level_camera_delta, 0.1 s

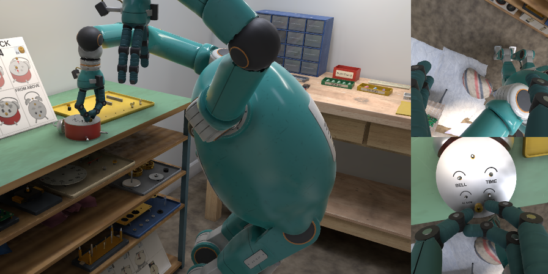R -322 486 1404, -1 100 0, 60 0 80, 0, tips 0 -17 146, 12 15 146, -12 -14 125. L -130 231 991, 0 100 0, 11 0 99, 126, tips 0 75 145, 12 -74 147, -12 -74 147. Base. Camera 559, 2 36 93, 100 -6 0

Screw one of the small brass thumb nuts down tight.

R500500500500500500499t500521492i500480490m500500500 B500500500
